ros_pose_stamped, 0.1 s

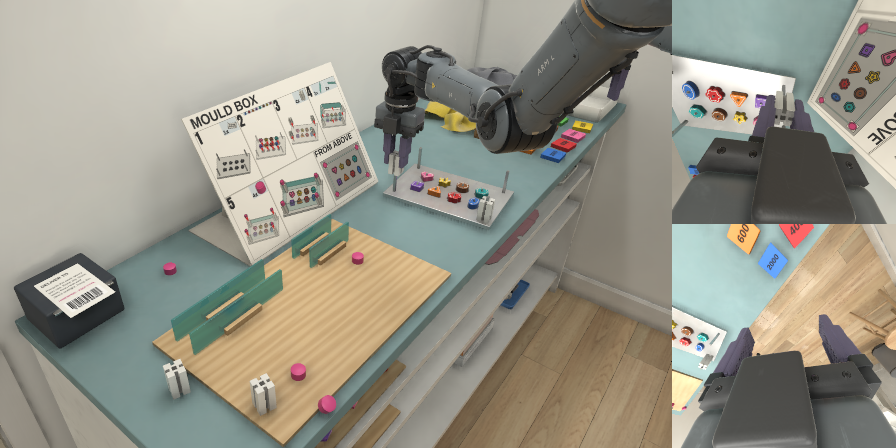R 619 -169 197, 0 0 -100, 0 -100 0, 94. L 588 314 97, 0 0 -100, 70 71 0, 26. Base. Camera -432 673 655, 81 -18 -57, -21 -98 1
right_pose: {position: {x: 0.6188, y: -0.1691, z: 0.1974}, orientation: {x: 1.000, y: 0.000, z: 0.000, w: 0.000}}
right_gripper: {position: 0.0940}
left_pose: {position: {x: 0.5879, y: 0.3137, z: 0.0974}, orientation: {x: 0.378, y: 0.926, z: 0.002, w: 0.001}}
left_gripper: {position: 0.0255}
base: {forward: 0.0000, left: 0.0000, turn_left: 0.000}

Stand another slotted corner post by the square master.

right_pose: {position: {x: 0.6189, y: -0.1690, z: 0.1972}, orientation: {x: 1.000, y: 0.000, z: 0.000, w: 0.000}}
left_pose: {position: {x: 0.5879, y: 0.3137, z: 0.0895}, orientation: {x: 0.378, y: 0.926, z: 0.002, w: 0.001}}
left_gripper: {position: 0.0005}
